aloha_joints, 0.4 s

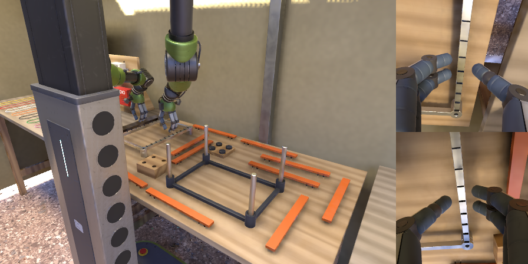R joints -45 13 62 35 -50 119, 401 151 90, 0 0 -100, -1 -100 0, 27, tips 0 -22 145, 12 21 147, -12 21 147. L joints 16 -7 85 -41 -70 -94, 402 371 93, 0 1 -100, 0 100 1, 26, tips 0 22 146, 12 -21 147, -12 -21 147. Torso joints 816. Base. Camera -446 -705 557, 72 57 -38, 62 -79 -1
[0.279, -0.114, 1.481, -0.710, -1.223, -1.647, 0.21, 0.000, 0.022, 0.146, 0.012, -0.021, 0.147, -0.012, -0.021, 0.147, -0.790, 0.219, 1.086, 0.610, -0.869, 2.071, 0.21, 0.000, -0.022, 0.145, 0.012, 0.021, 0.147, -0.012, 0.021, 0.147, 0.816, 0.000, 0.000, 0.000]

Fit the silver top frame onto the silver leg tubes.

[0.278, -0.090, 1.417, -0.719, -1.196, -1.620, 0.21, 0.000, 0.021, 0.145, 0.012, -0.022, 0.147, -0.012, -0.021, 0.147, -0.785, 0.247, 1.015, 0.637, -0.836, 2.030, 0.21, 0.000, -0.022, 0.145, 0.012, 0.021, 0.147, -0.012, 0.021, 0.147, 0.816, 0.000, -0.002, 0.002]
